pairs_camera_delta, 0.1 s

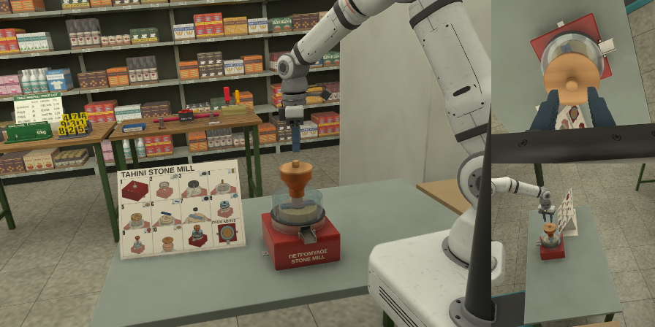R 146 -52 1065, 8 94 32, -15 33 -93, 36. Base. Camera 648, -8 -94 -32

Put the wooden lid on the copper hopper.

position x=+10 y=-15 z=-21 | base forward=+0 left=+0 turn_left=+0.0
